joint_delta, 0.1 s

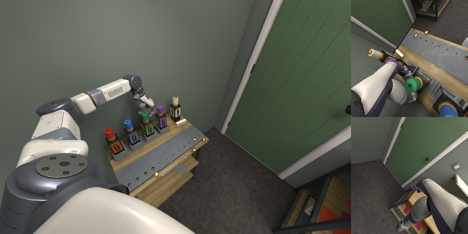R joints -1 142 -33 122 -32 7 163, 428 -456 392, 0 0 -100, 100 0 0, 96, tips 15 -12 123, 21 106 124, 4 106 125, -13 107 122, -28 104 102. L joints 49 70 -51 77 87 -75 -39, 508 513 231, -28 24 -93, -71 60 37, 35, tips 15 -21 124, 25 -71 125, 6 -71 125, -10 -43 55, -22 -42 51. Torso joints 849. Base. Head 32 44. Camera 120 44 765, 61 38 -70, 53 -85 0

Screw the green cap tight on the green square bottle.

R500499500500500500500500 L527473487467532424191485t503471491i497516496m500514495r500500500l501501501 B500500500
